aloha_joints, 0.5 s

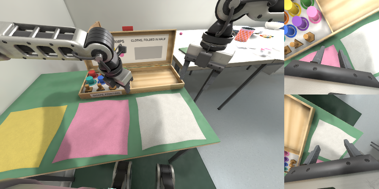R joints 122 42 -111 107 -65 85 -83, 410 -167 163, -2 3 -100, -61 -79 -1, 78. L joints 105 41 -100 121 -98 78 53, 421 112 100, 31 -5 -95, -46 -88 -10, 45. Torso joints 233. Base. Head 4 47. Camera 120 5 386, 68 5 -73, 7 -100 0
[1.826, 0.708, -1.740, 2.111, -1.712, 1.363, 0.929, 0.41, 2.136, 0.741, -1.931, 1.862, -1.142, 1.483, -1.456, 0.71, 0.233, 0.000, 0.000, 0.000, 0.070, 0.819]

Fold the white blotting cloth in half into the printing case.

[1.807, 0.615, -1.704, 2.109, -1.595, 1.375, 0.671, 0.49, 2.119, 0.798, -1.985, 1.954, -1.194, 1.406, -1.151, 0.63, 0.233, 0.000, 0.000, 0.000, 0.070, 0.819]
